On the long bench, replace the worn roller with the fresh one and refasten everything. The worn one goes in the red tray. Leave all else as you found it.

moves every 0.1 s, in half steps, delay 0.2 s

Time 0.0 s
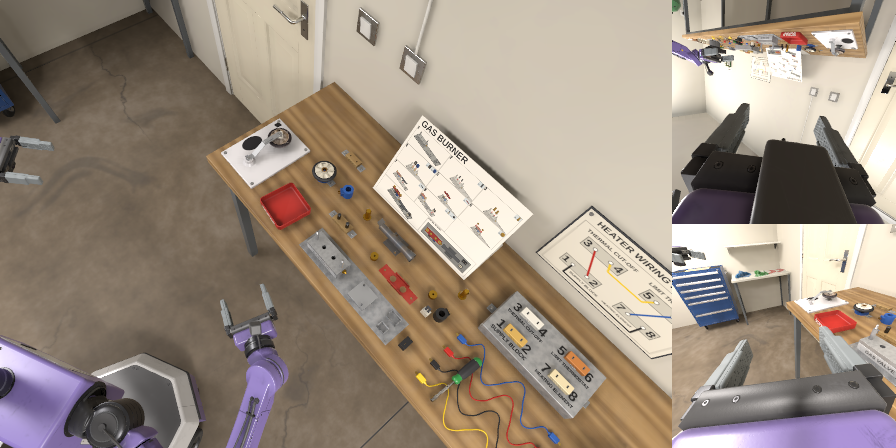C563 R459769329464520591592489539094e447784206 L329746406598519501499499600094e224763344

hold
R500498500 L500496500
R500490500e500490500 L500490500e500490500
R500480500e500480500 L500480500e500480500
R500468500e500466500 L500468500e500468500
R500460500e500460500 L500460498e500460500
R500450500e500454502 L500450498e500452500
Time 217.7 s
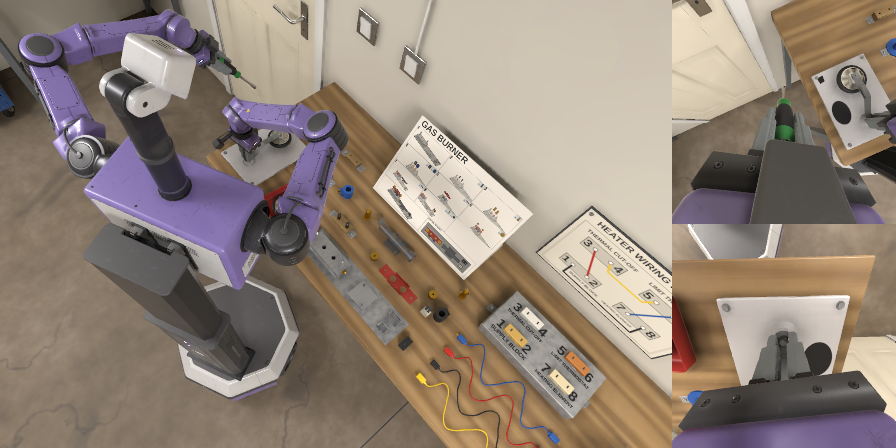C563 R446805458500600500412500548015e507713415 L430762515554582520513516402025e336702452

R500498498500464500500
hold
R500498500
hold
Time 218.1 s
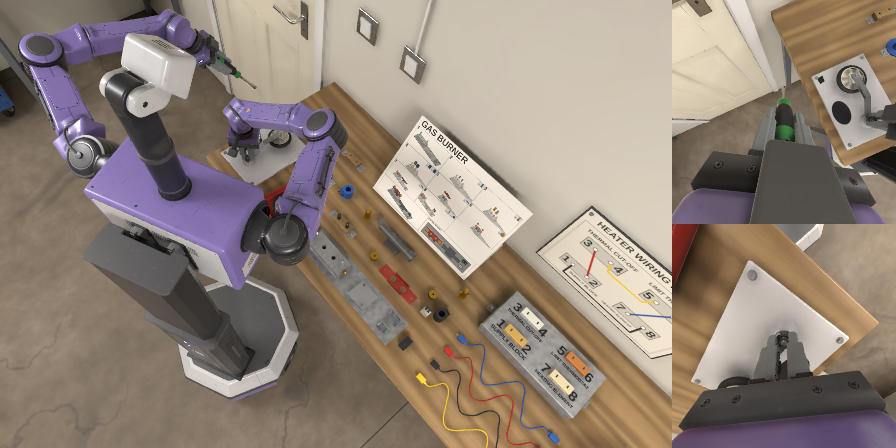C563 R446805458500600500400500504015e507712415 L429762515554582520513516402025e336702452

R500498500500500500492
hold
R502500500500500500497
hold
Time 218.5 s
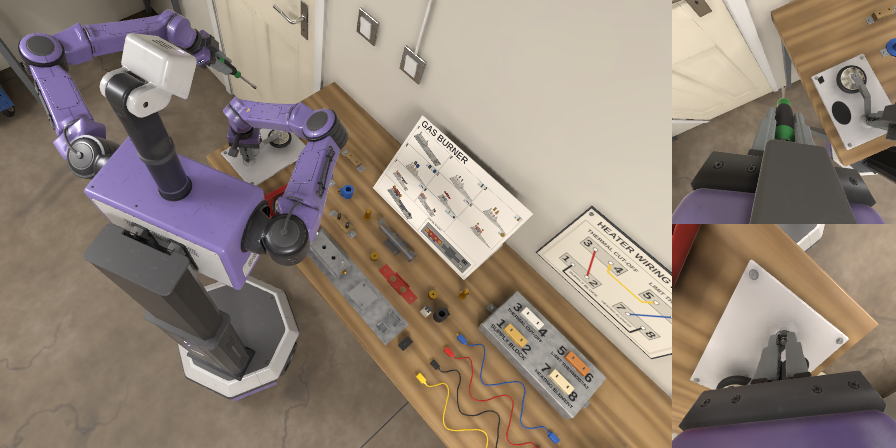C563 R446804458500600500400500504007e507712415 L429762515554582520513516402025e336702452

R500500500500524500500
R500500500500568500500
R500500500500604500500
R500500500500620500500
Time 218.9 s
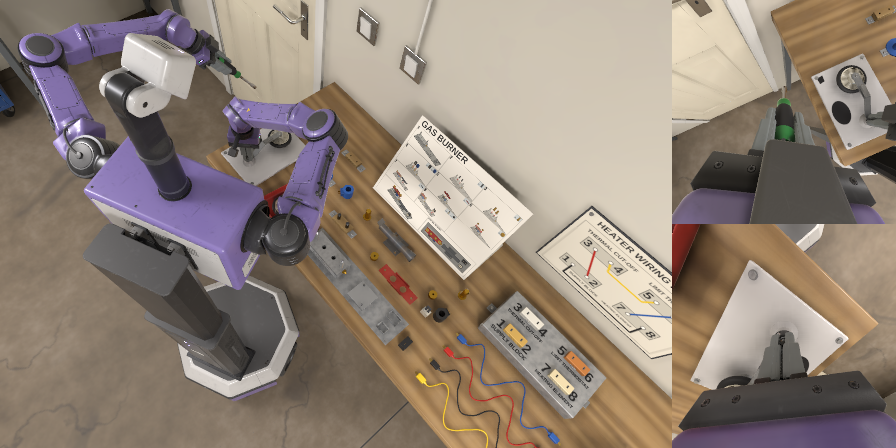C563 R446804458500600500402500521007e507713415 L430762515554582520513516402025e336702452

R500500500500624500500
R500500500500624500500
R500500500502624500500
R500500500502624500500
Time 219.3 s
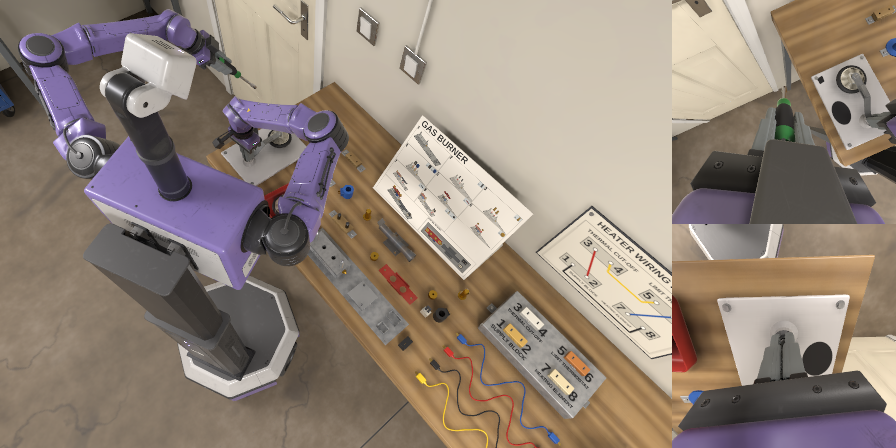C563 R446804458501600500447500585007e508715414 L430762515554582520513516402025e336702452

R500500500502624500500
R500500500500624502500
R500500500502624502500
R500500500502624502500
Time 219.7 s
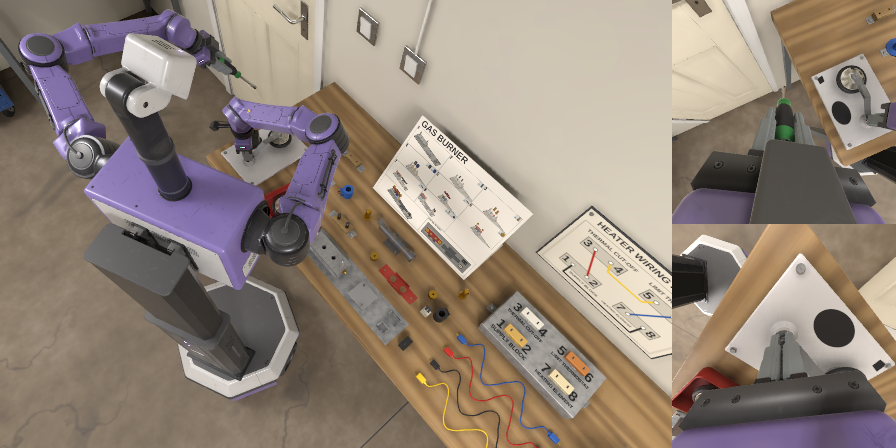C563 R446804458501600500515500599007e509717414 L430762515554582520513516402025e336702452

R500500500500624500500
R500500500500624500500
R500500500500624500500
R500500500502624500500
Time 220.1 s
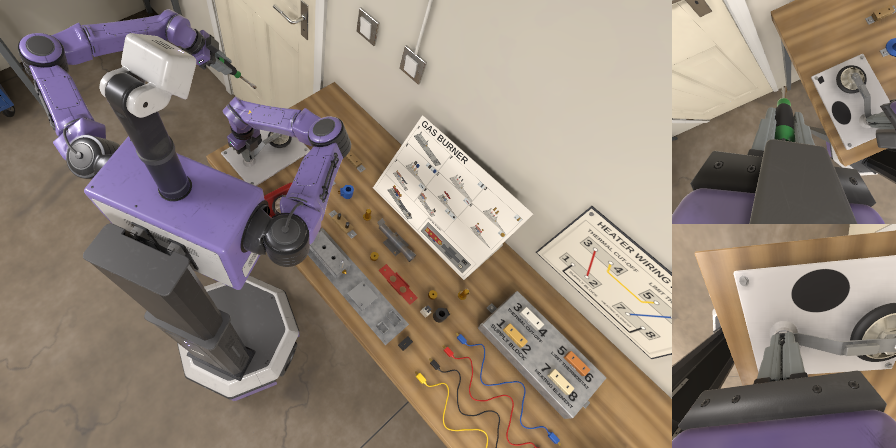C563 R446804458500600500582500557007e510720414 L430762515554582520513516402025e336702452

R500500500502624500500
R500500500502624500500
R500500500500624500500
R500500500500624500500
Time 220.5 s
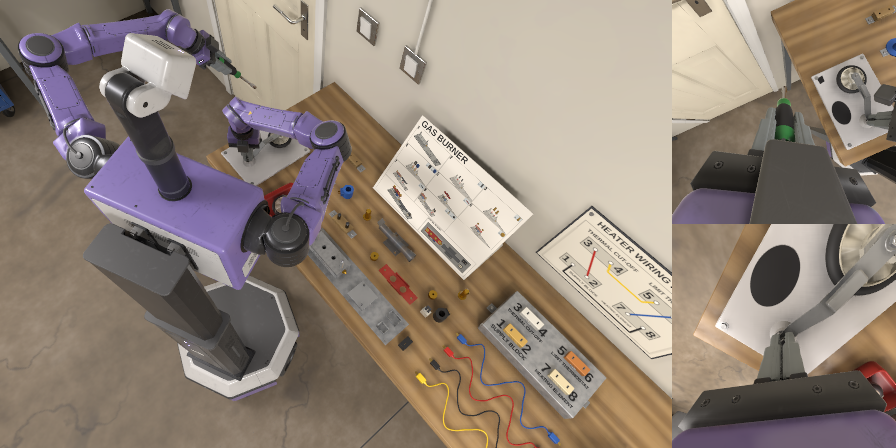C563 R446805458501600500598499479007e511723413 L429762515554582520513516402025e336702452

R502500500500624500500
R502500500502624500500
R502500500502626500500
R502500500502624500500
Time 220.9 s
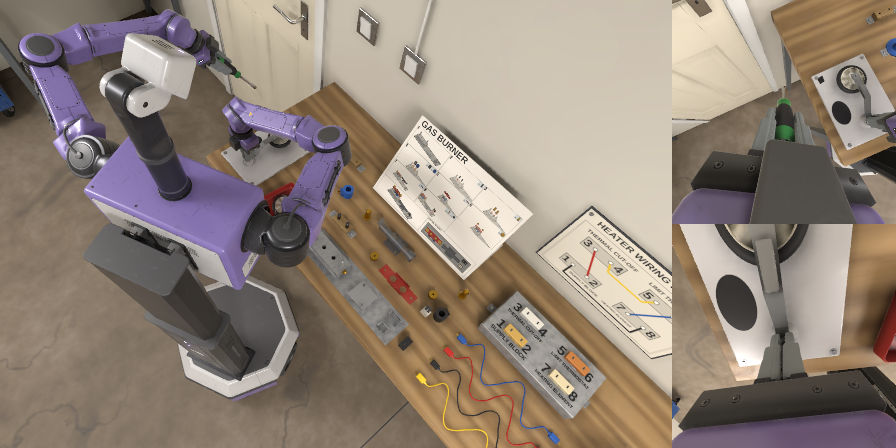C563 R446805458501600500552500415007e512727413 L429762515554582520513516402025e336702452

R502500500500600502500
R502500500500556502500
R502500500500520500500
hold
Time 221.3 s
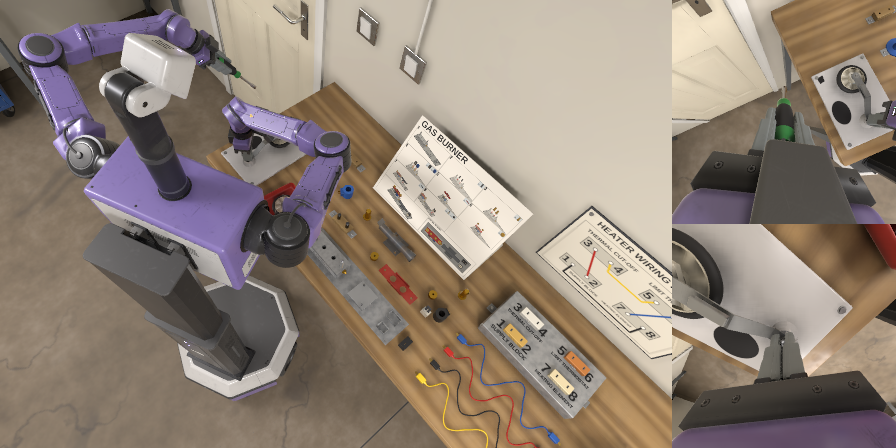C563 R446805458500600500480500402007e513731412 L429762515554582520513516402025e336702452

hold
R502500500500498500508
hold
hold
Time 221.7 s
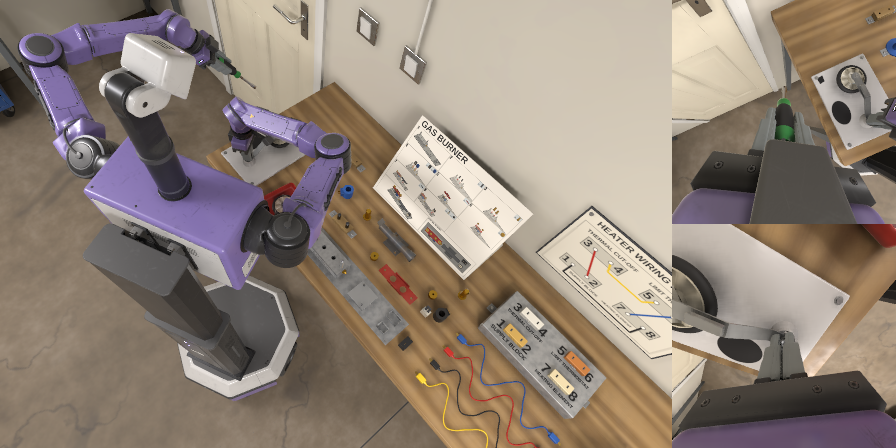C563 R446805458500600500478500402009e513731412 L429762515554582520513516402025e336702452

R500492498
R498482498500496500500
R498466498500476500500
R502452500500450500540 L503498495500500502500
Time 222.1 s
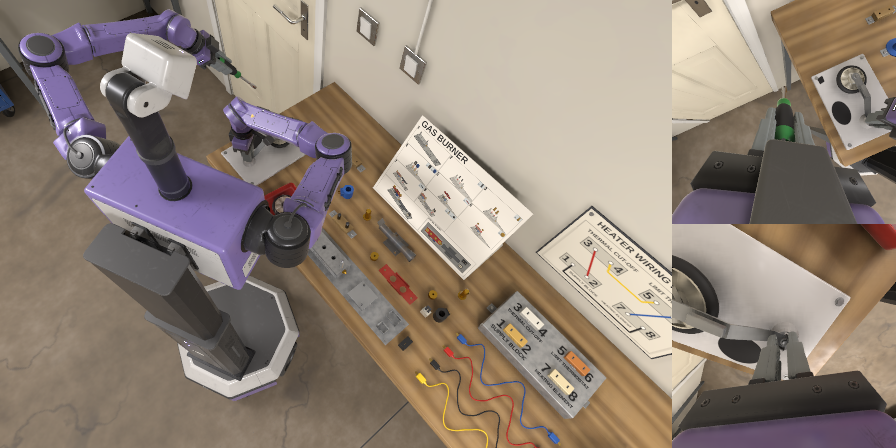C563 R446803458500600500479500402015e514730412 L430762515554582520513516402025e336702452

R518432497502424502540 L523494478497496509500
R540422495507410505523 L543488456495490519500
R567428491512402510500 L566484436492484528500
R589446487517400515500 L581484426491482532500
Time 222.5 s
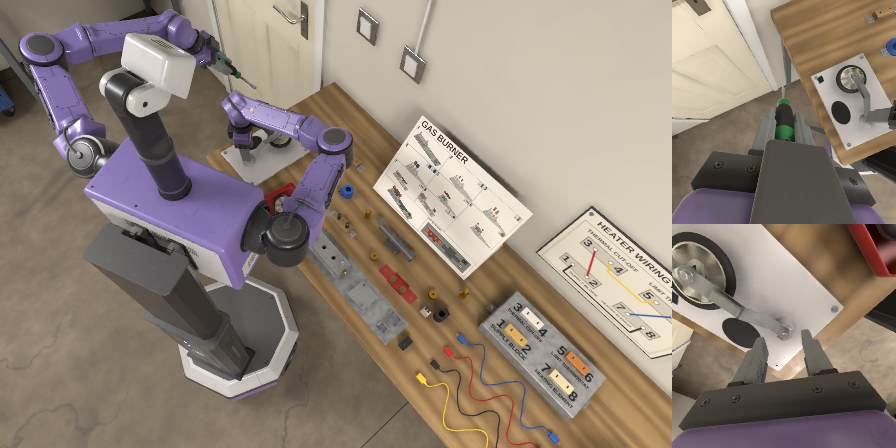C563 R449792458499600502522502402056e518722411 L433762512550585520515515402025e339698453

R601458485523400516500 L588484422492482534500
R603464487527402514500 L589488424490482534500
R601464487530402509500 L585490427490480534500
R601464487534402507500 L583492429490480534500
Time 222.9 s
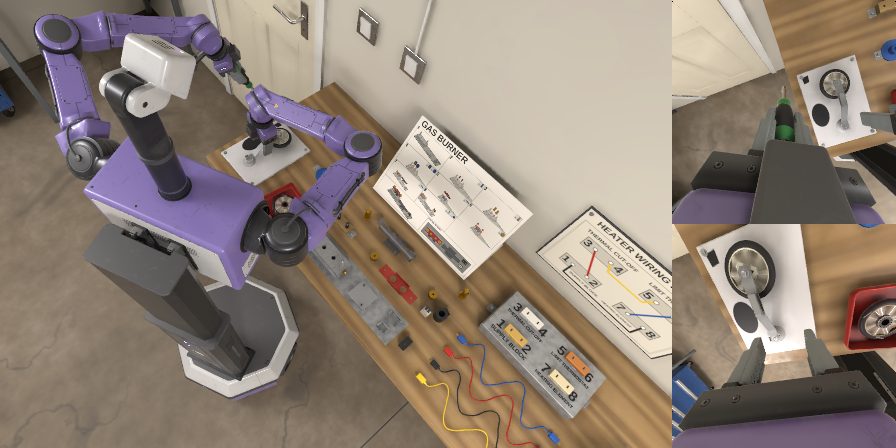C563 R467783456485598511575519437056e539717397 L449759498527594520523513404025e359685456

R601464487537402504500 L585494429492482534500
R601464487541404503500 L586498431490482534500
R603464487543406501500 L586502435490482534500
R603464487546408498500 L578508444491484532500
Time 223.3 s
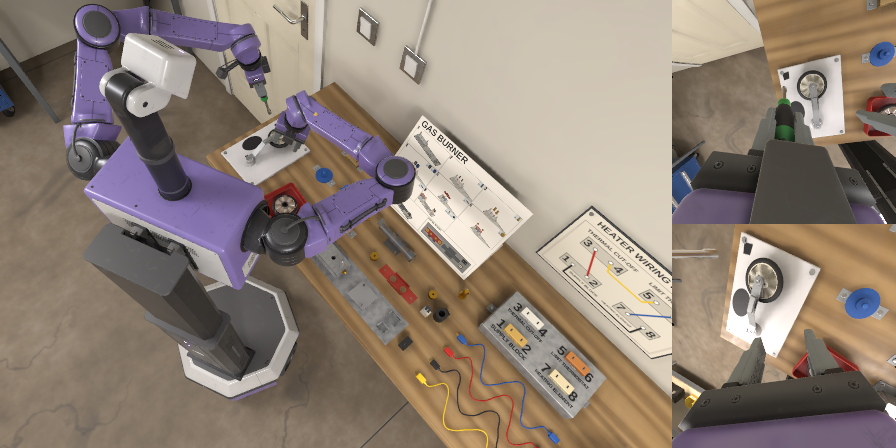C563 R486776453471594521596529500056e553715376 L464758484502599515532514406025e386680453

R601462487550410496500 L554520458495490521500
R597462488554412493500 L526528475
R582468490549424492500 L504522489500498500500
R561476492541438491500
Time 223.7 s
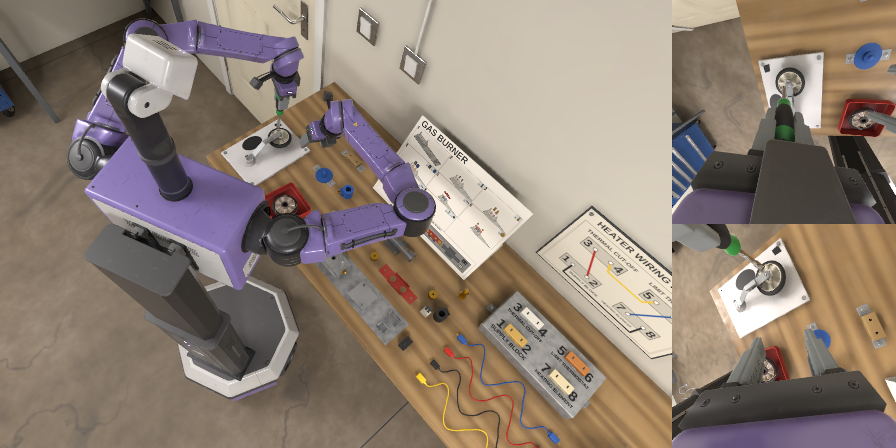C563 R503769451460587528581520554056e559716357 L476761476486598511537515409025e405684448

R536486496525462494500 L498502500
R516494499512482496500
hold
hold
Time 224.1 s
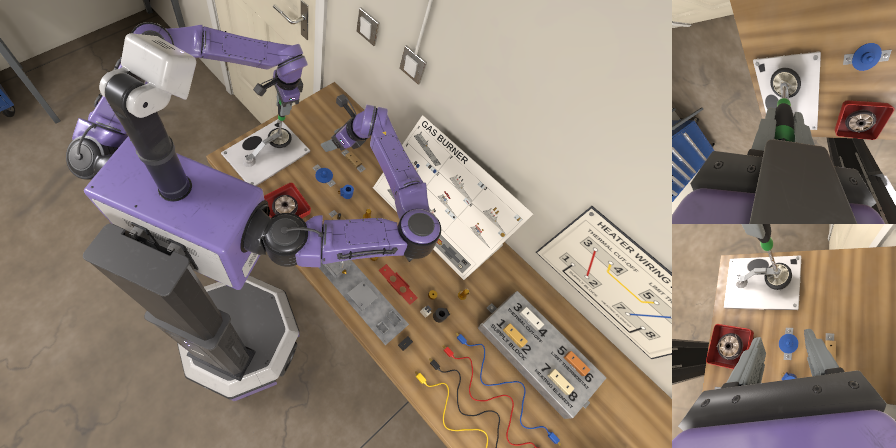C563 R514765449453582533557500582056e560717350 L476763475487599511538515409025e405684449

hold
hold
L498498500
hold
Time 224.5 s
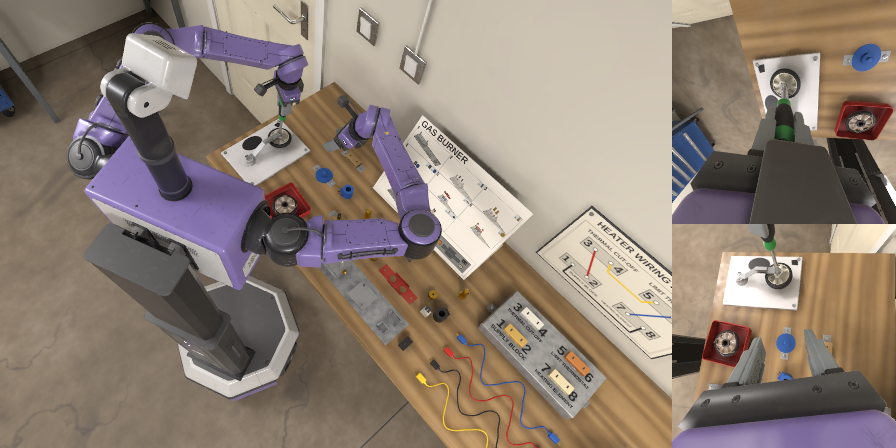C563 R514765449453582533557500582056e560717350 L476763475487599511538515409025e405684449

hold
L498498500
hold
hold
hold
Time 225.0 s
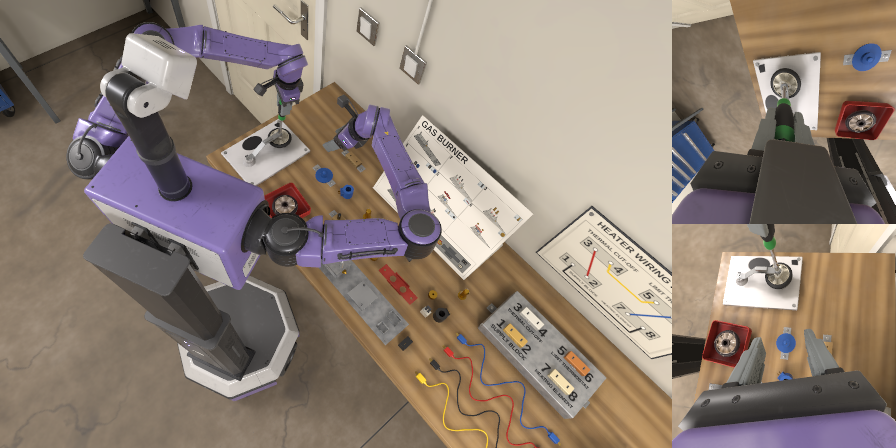C563 R514765449453582533557500582056e560717350 L475763476487599511538515409025e405684449

L502504500498500502500
L502506500
L502508500
L500506500
L498504500
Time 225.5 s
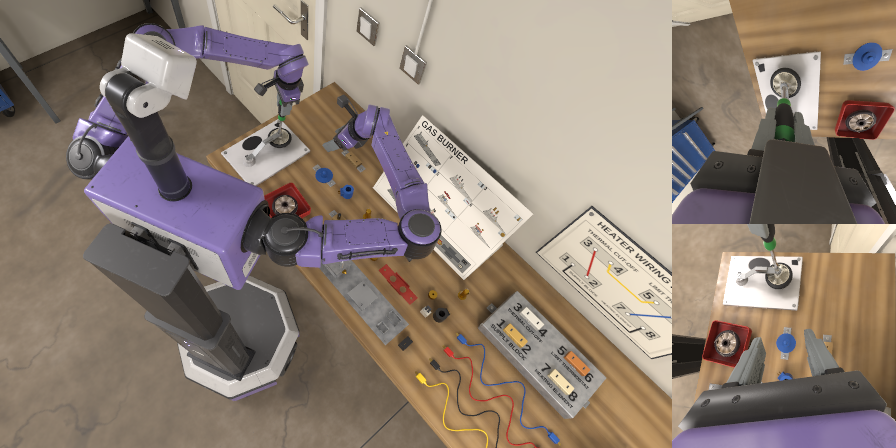C563 R514765449453582533557500582056e560717350 L476763476486598510538515409025e406685449

L496502503
L495502505
L493502507500500500500
L488502510497500494500
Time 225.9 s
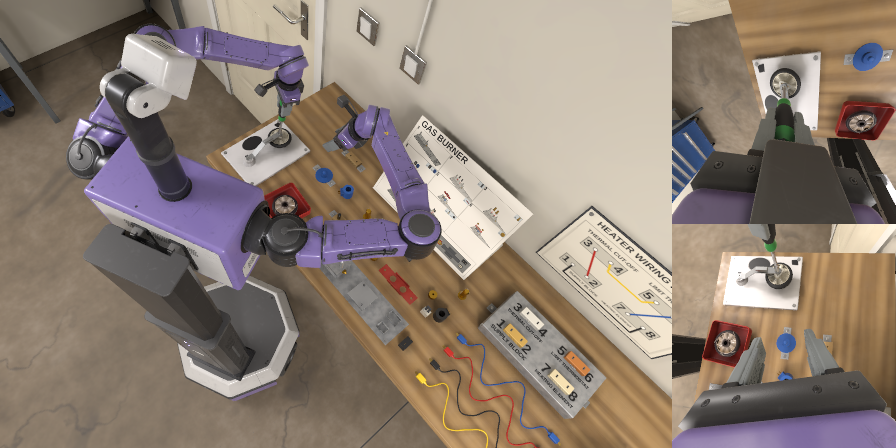C563 R514765449453582533557500582056e560717350 L476764476486599510538514409025e406685449

L482500513492500489500
L480498514489500486500
L480498514489500486500
L484500511492500487500
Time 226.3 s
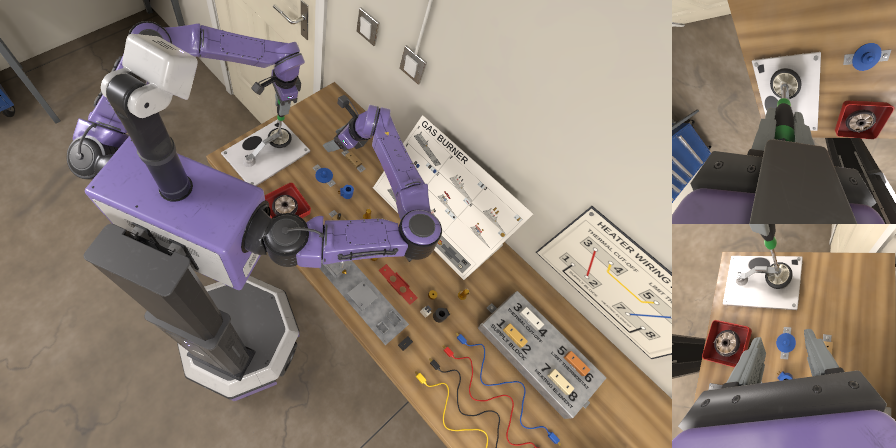C563 R514765449453582533557500582056e560717350 L474764477491599506538509408025e400686452

L489500508494500491500
L494500503497500494500
L498500500
L500500500
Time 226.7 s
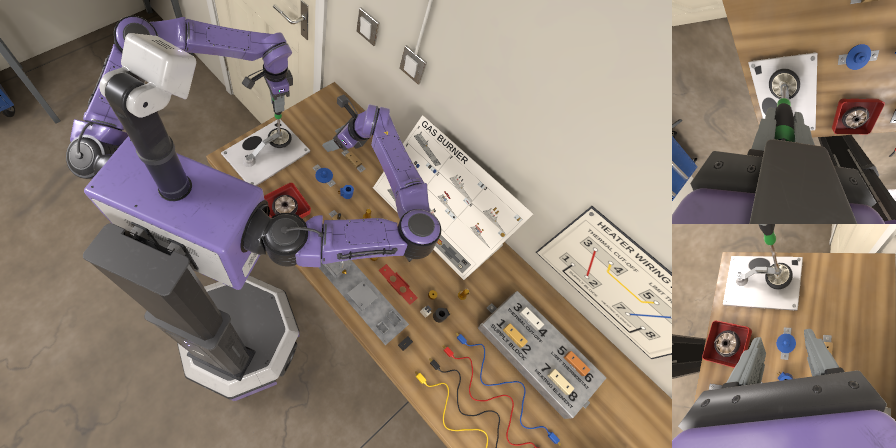C563 R514765449453582533557500582056e560717350 L471764479500600500539500408025e394687455

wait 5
L500502500
hold
hold
L500502500500546500500
L500502500500592500500
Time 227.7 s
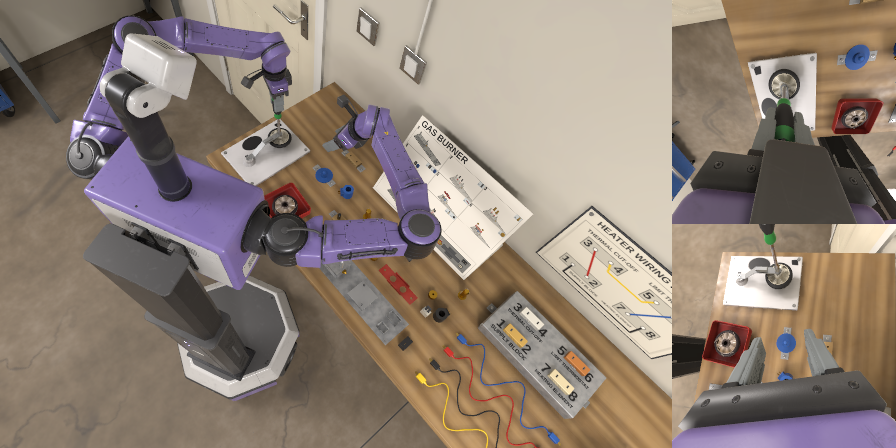C563 R514765449453582533557500582056e560717350 L471764479500600500539500408025e394687455

L500502500500622500500
L500502498500628500500
L500502498500630500500
L500502498500628500500
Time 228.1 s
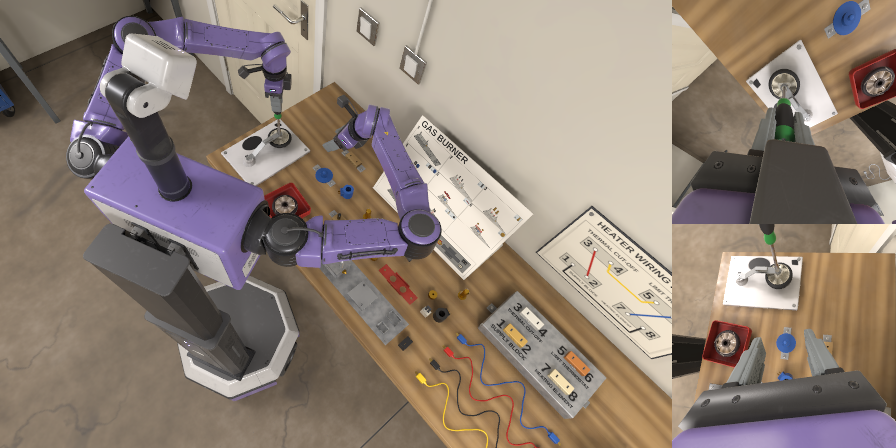C563 R514765449453582533557500582056e560717350 L471764479500600500472500404025e393688456

L500502498498628500500e500502500
L498502498498628500500
L498502498498628500500
L498502498500628500500
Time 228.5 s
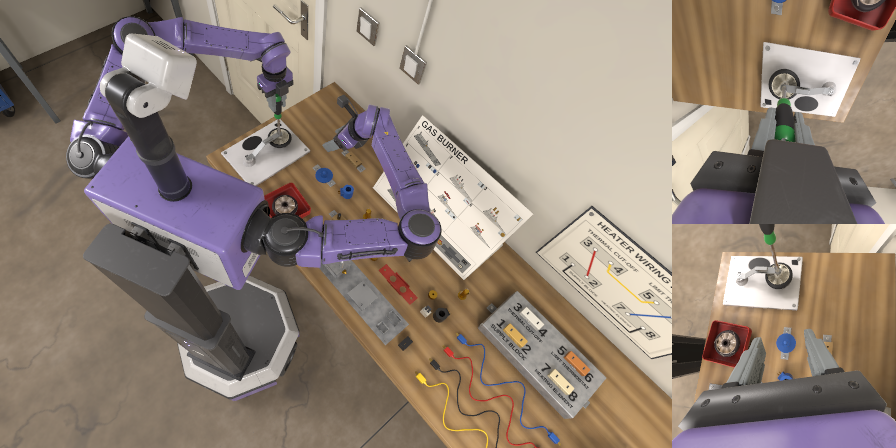C563 R514765449453582533557500582056e560717350 L471764479500600500410500456025e393689456

L498502498500628500500
L498502500498624500500
L498502500498596500500
L498502500498566500500
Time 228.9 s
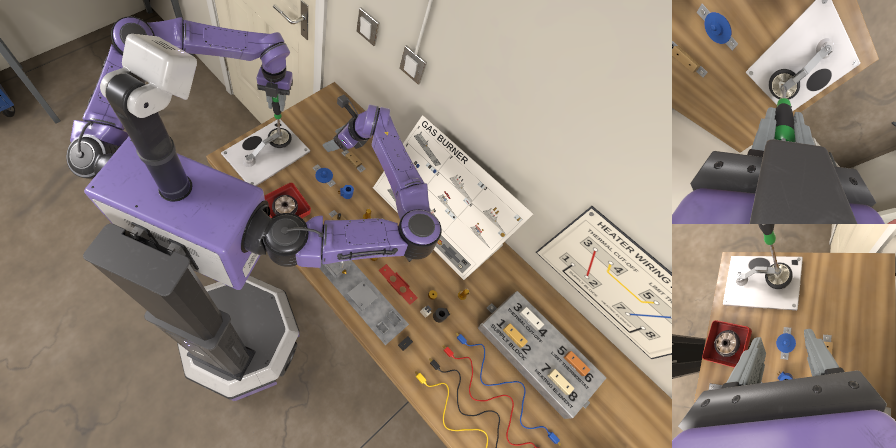C563 R514765449453582533557500582056e560717350 L471764479500600500407500537025e392690457

L498502498500548500500
L500502498500542500500
L500502498500540502500
L500502500498540502500
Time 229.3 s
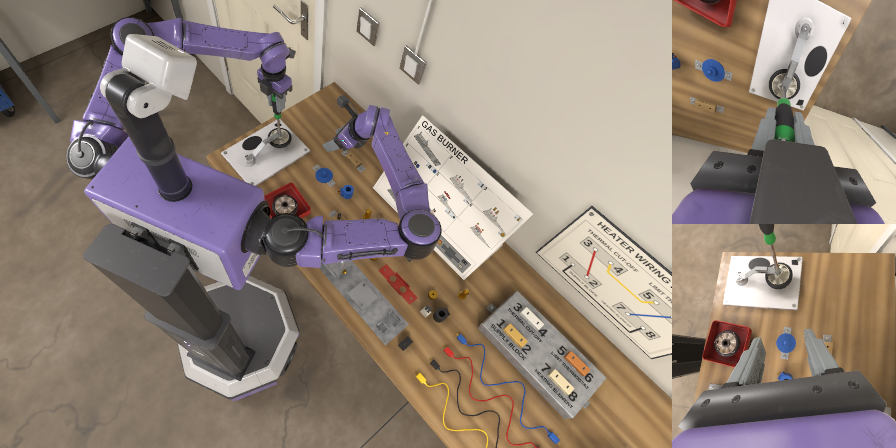C563 R514765449453582533557500582056e560717350 L470764479500600500428500569025e391690457

L498502500498542500500
L498502500498542500500
L498502498500542500500
L498502498500540500500
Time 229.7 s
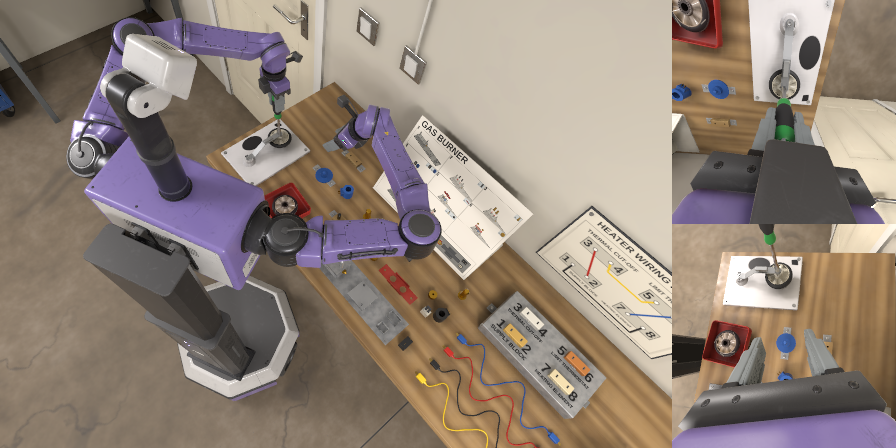C563 R514765449453582533557500582056e560717350 L471764479500600500452500588025e391691458

L498502500500532500500
L498502500500522500500
L500502500500518502500
L500502500500516502500
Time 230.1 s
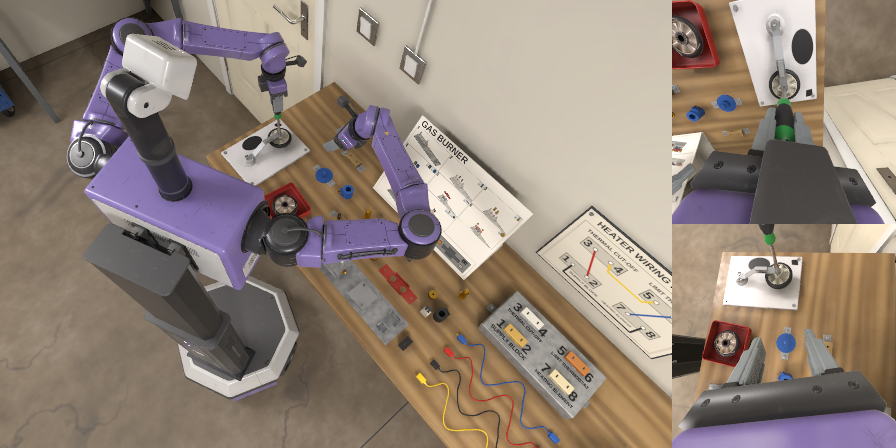C563 R514765449453582533557500582056e560717350 L470764479500600500467500594025e391691458

L498500500500496500500
hold
hold
hold
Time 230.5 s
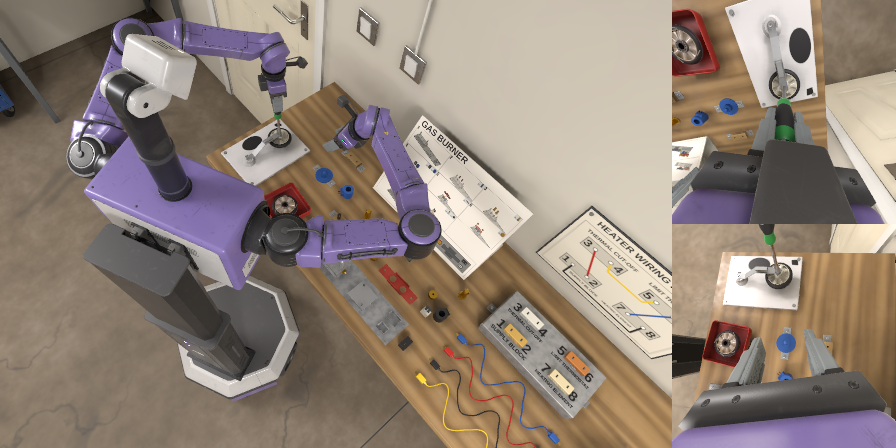C563 R514765449453582533557500582056e560717350 L470764479500600500468500595025e391691458

hold
L500500500500490500500
L500500500500482500500
L500500500500484500500
hold
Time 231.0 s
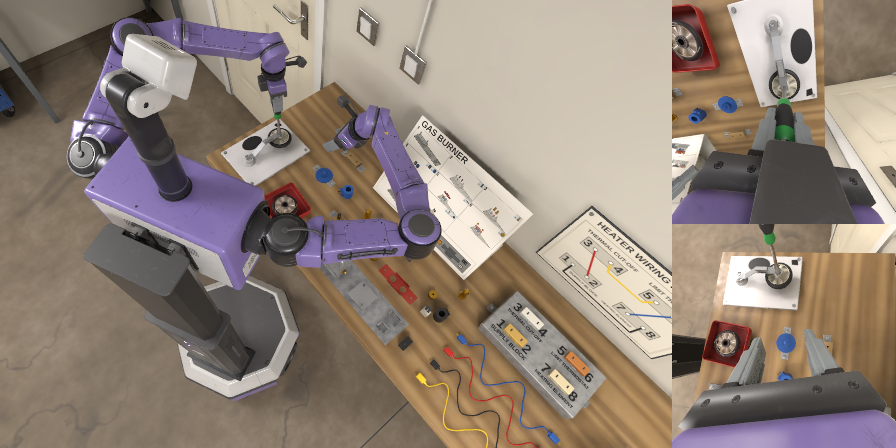C563 R514765449453582533557500582056e560717350 L470764479500600500464500593025e391691458

hold
hold
L500490500
L500482500500496500500
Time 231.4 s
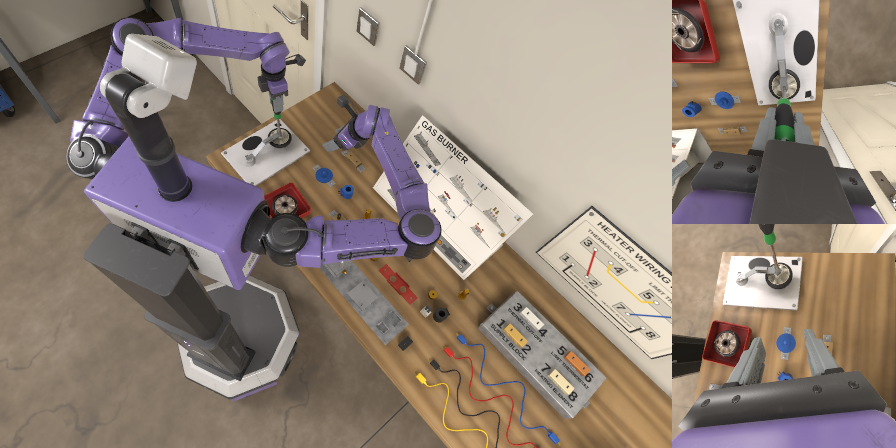C563 R514765449453582533557500582056e560717350 L470764479500600500460500591025e391691458

L495472497500478500500
L490472491498454500500
L475478482494424501500
L457488475492402501500
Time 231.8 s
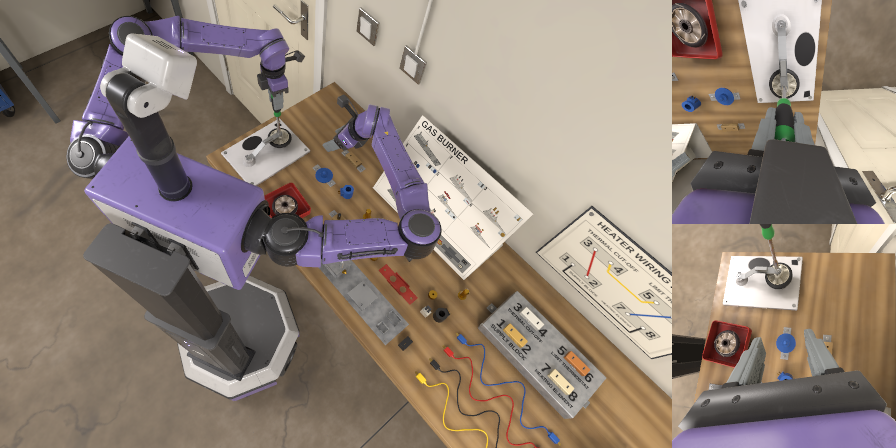C563 R514765449453582533557500582056e560717350 L469760478500600499443501582025e390689457

L444494469488390502500
L439496466487386504500
L437496464487384506500
L437498464485384509500
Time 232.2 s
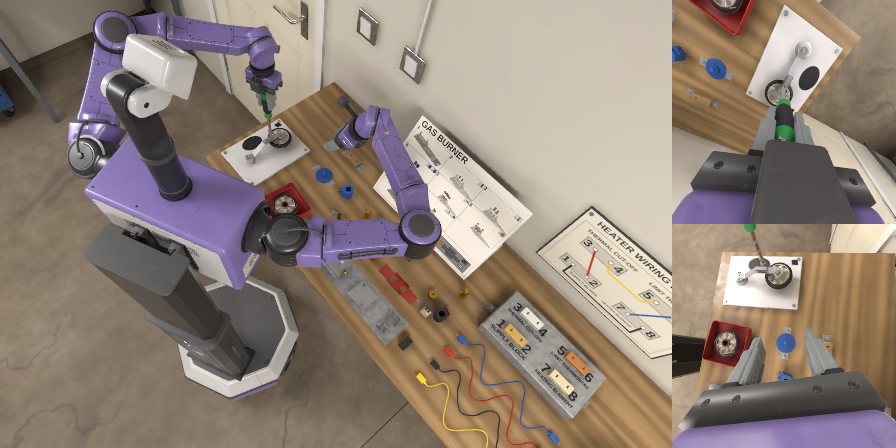C563 R514765449453582533557500582056e560717350 L459759473502600493403504524025e380687458

L437500462485386509500e432492493
L439504466486386511500e436494491
L451516472486392513500e450498492
L464528480488398514500
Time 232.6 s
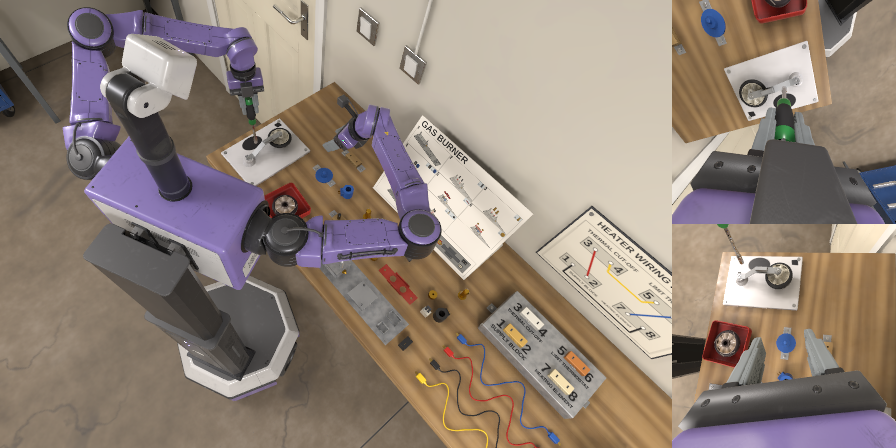C563 R514765449453582533557500582056e560717350 L448759466505599486413497451025e367685457

L482538489490406514500
L493544497494414513500
L500542500496426513500
L500536500498438511500
